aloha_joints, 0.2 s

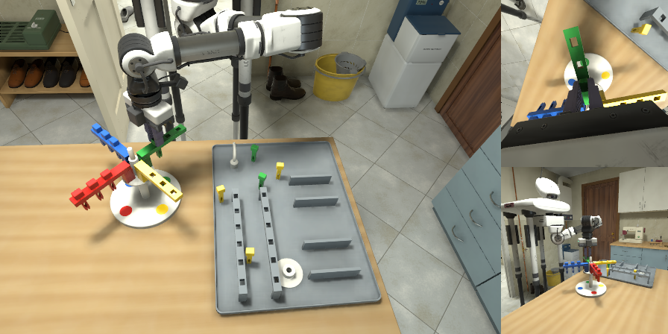R joints -50 108 77 126 68 88 -32, 594 -108 184, 1 -1 -100, 71 70 0, 14. Torso joints 658. Base. Camera 1158 36 761, -62 11 -78, 10 99 5
[-0.878, 1.890, 1.351, 2.198, 1.191, 1.540, -0.560, 0.12, 0.658, 0.000, 0.000, 0.000]

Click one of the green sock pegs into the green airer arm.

[-0.872, 1.892, 1.353, 2.189, 1.179, 1.551, -0.558, 0.23, 0.657, 0.000, 0.000, 0.000]
